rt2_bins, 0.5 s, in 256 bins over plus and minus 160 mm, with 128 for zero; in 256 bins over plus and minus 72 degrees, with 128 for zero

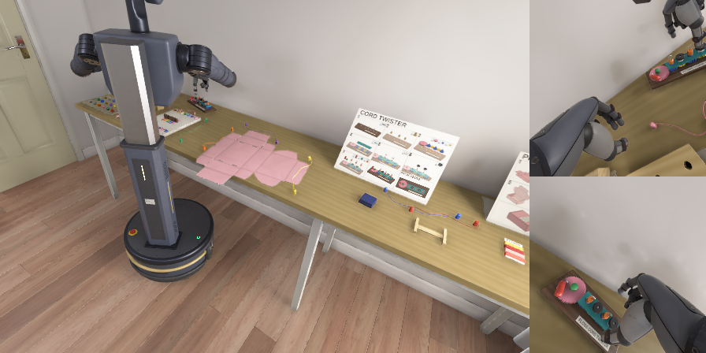R 590 -100 111, -4 -5 -100, 81 -59 0, 50, tips 15 3 125, 15 93 126, 6 43 75, -10 40 66, -21 39 60. L 604 188 133, 0 0 -100, -88 48 0, 21, tips 15 -29 124, 23 -64 125, 6 -65 126, -10 -40 66, -22 -39 59. Base. Camera -1143 -526 723, 81 -2 -59, 3 -100 8

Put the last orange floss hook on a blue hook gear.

0 144 154 134 109 142 192 196 128 143 129 128 114 129 128 128 128 128 128 128 128 128 128 128 128 128 128 128 128 197 128 128 128 128 128 128 128 128 128 128 128 128 128 128 128 128 128 128
